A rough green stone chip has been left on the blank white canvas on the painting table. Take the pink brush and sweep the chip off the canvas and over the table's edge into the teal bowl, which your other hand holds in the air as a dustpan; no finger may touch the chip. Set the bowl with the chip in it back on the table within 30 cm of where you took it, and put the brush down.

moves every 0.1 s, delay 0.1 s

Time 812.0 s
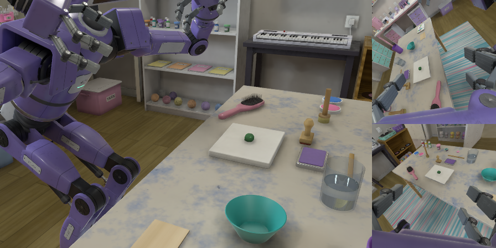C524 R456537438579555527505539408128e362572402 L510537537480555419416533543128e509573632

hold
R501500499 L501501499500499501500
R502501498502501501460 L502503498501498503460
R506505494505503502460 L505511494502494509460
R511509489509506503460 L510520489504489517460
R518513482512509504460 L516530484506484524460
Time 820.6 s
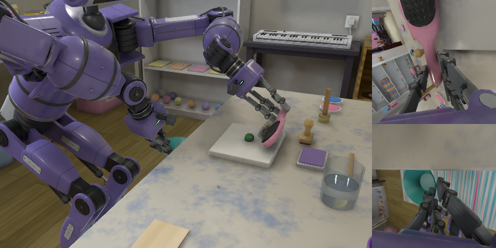C524 R484620471532587538445550433001e406523405 L568595483573562469446579531028e532546585

L499500501
L497502502
L493503504500500501500
L488503506500500502500
L482502508501500503500
L477501510502499504500
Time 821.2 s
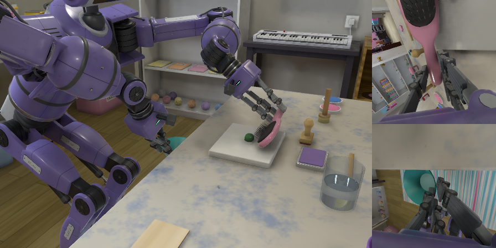C524 R484621471532587538445550433001e406523405 L565596484572563469445578531028e532546586

L474500512502499504500e498492503
L474500513502500504500
L474500513502500504500
L474501512502500504500
L474501512502499504500
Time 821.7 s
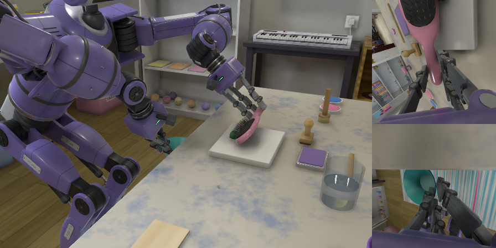C524 R484621471532587538445550433001e406522405 L549596492567569472439572533028e531543590

L475500512501499504500
L481500509501500503500
L489500505501500502500
L495500502
hold
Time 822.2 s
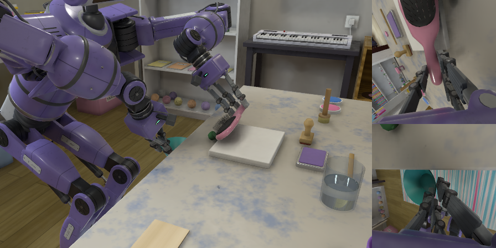C524 R484620471532587538445550433001e406522405 L539596496564573474436568535028e530542591

L500500500
hold
hold
hold
hold
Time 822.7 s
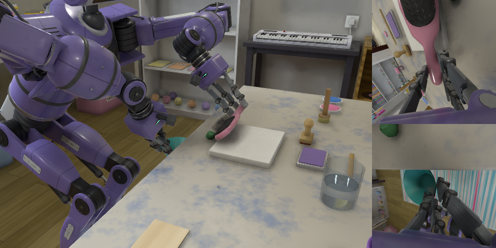C524 R484621471532587538445550433001e406522405 L539596496563573474436568535028e530542591

L498502501
L496504503
L493507504
L490508505e500500499
L489508505
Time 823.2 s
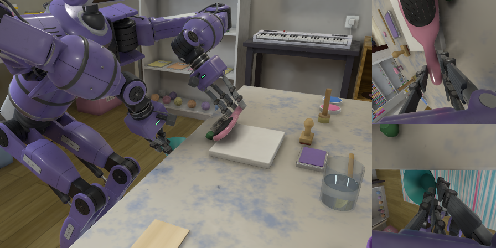C524 R484620471532587538445550433001e406522405 L537598497563573474436568534028e530543591

L490506505501500501500
L487504507502500503500
L483501509502500506500
L479500510503500508500
L478501510505500510500
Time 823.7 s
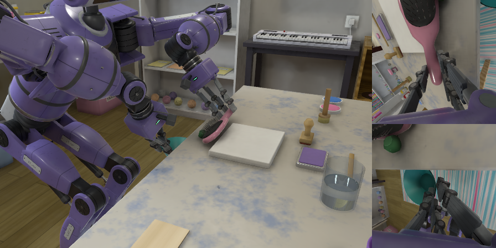C524 R484620471532587538445550433001e406523405 L529601502559577476432563536028e530543591

L481501509505499510500
L486500506504499509500
L491500504503500507500
L496500502502500504500
hold
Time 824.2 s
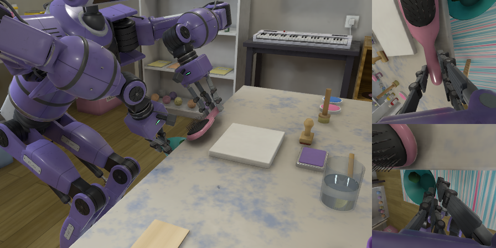C524 R484621471532587538444550433001e406523405 L521601505546587483423549540028e530541591

hold
R498500501
R496500502 L501498502
R491499502 L505494506
R487498501 L508491510500500501500e494490518
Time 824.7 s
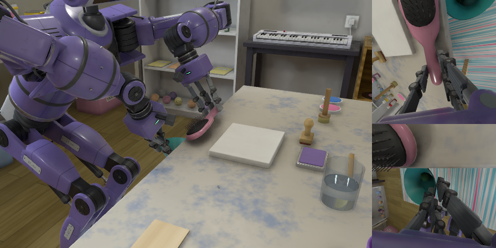C524 R483621472532587538445550433001e406523405 L521601506546587483422548540028e530541592

R484493496 L512489515500500503500
R484486489 L517488519501500504500
R486477482 L520491523502499506500
R490469475 L521495525503499507500
R496465470 L522498526503500508500
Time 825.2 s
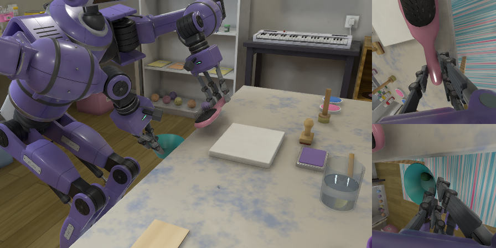C524 R474613466532587538445550433001e383535400 L530596516539591486419541541028e523537609

R502464466 L522500527503500508500
R511465461500504501500 L523501527503499508500
R518469457500509502500 L523500527503499509500
R525477455498518503500 L522500526503499509500
R531484455497526503500 L521502526503499508500
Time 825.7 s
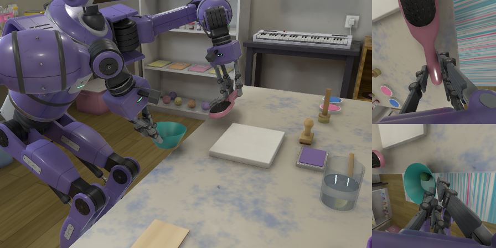C524 R478596447533587537440549437001e377541399 L541595530524597491413526543028e517537619

R535491459497530502500 L520505524504500508500e495498507
R538496464498531501500 L517508520504500508500
R541499470498531499500 L513511514503499508500
R540500475498531497500 L508514510503499508500
R533503482499530496500e526480507 L504514506502500506500
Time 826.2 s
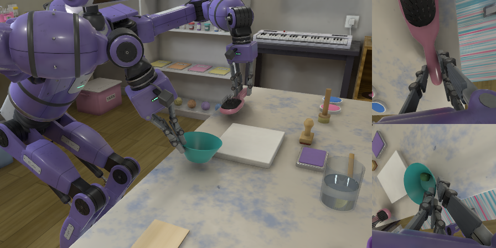C524 R497592426543589513414545476001e388529402 L551599541508600497410509543028e516537622

R524507488500527495500 L501513503502500504500
R513511493500518496500 L500511501501500503500
R506513498501509498500 L500509500
R502512500501504499500 L500506500
R500509500 L499504500
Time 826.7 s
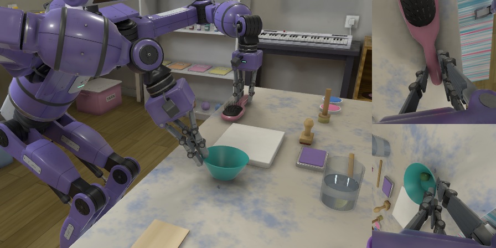C524 R508597420549587494414549511001e398522404 L552606543500600500410500543028e518539620

R500506500
L500502500
hold
hold
hold
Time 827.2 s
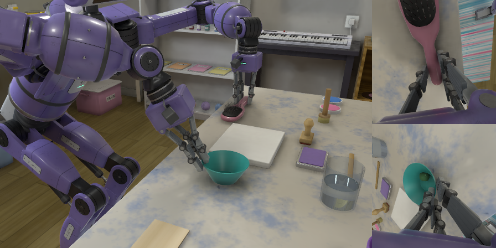C524 R508599421549587493414550512001e399522404 L552607543500600499410500543028e517540620

R500501500499500500512 L500500500501500500524
hold
hold
hold
hold
hold
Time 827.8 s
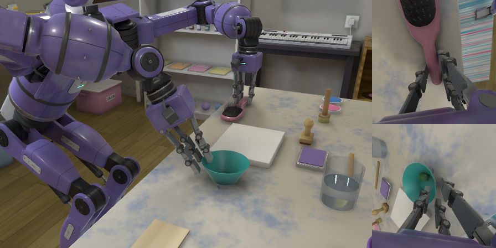C524 R508599421549587493414550512018e399522404 L552607543500600499410500543041e518540620

hold
hold
R499498500 L500499500
R498496500 L500496500
R494489501 L500487500
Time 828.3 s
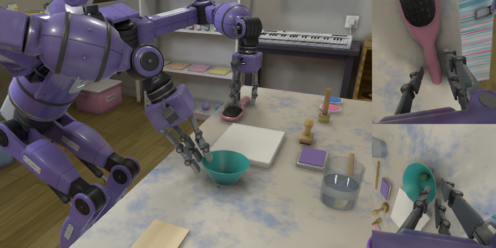C524 R508599421549587493414550512018e399522404 L552607543500600500410500543052e518540620

R488479502 L500475500
R482470502500500498540 L498466500500500497528
R478466503500500496540 L496461501499500493500
R475466504499500491540 L491463502497500487500
R474471504498500486540 L487468503495500480500
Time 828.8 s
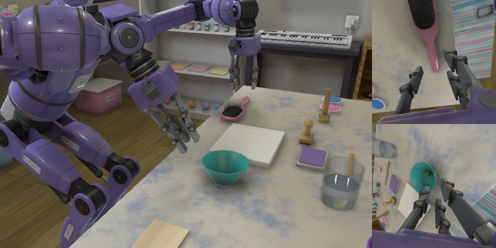C524 R497583422556583492418556512022e382534400 L550589543511599497410511543069e514535624

R476478503498500484540 L485476504494500476500
R481486502498500484540 L485485504494500476500
R488492502498500487525 L489493503495500481500
R494496501499500492500 L494497502497500489500
R498499501499500496500 L498499501498500495500
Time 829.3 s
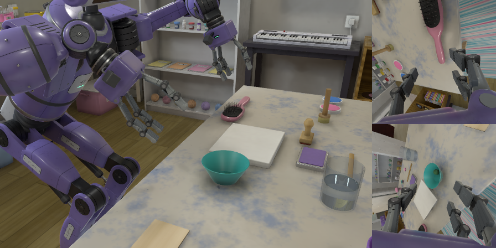C524 R488576423574566490434575509080e368557400 L544581545546588488421547540080e504533635

R500500500
hold
hold
hold
hold
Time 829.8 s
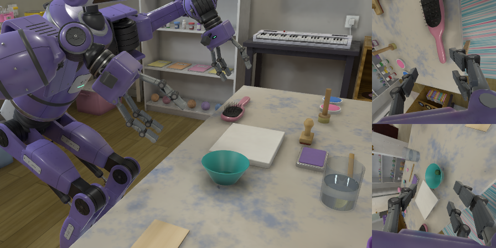C524 R488575423576564489436576509080e366560400 L543581545549587487423549540080e502533636

hold
hold
hold
hold
hold
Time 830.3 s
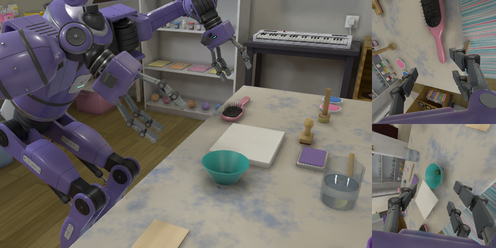C524 R488575423576565489436576509080e366560400 L543581545548587487422549540080e502533636

hold
hold
hold
hold
hold
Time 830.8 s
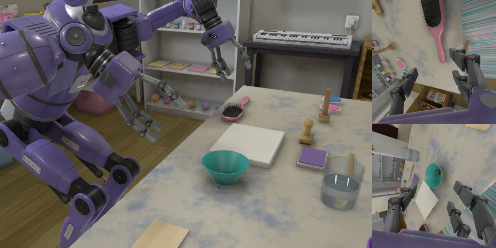C524 R488575423576565489436576509080e366560400 L543581545548587487422549540080e502533636

done
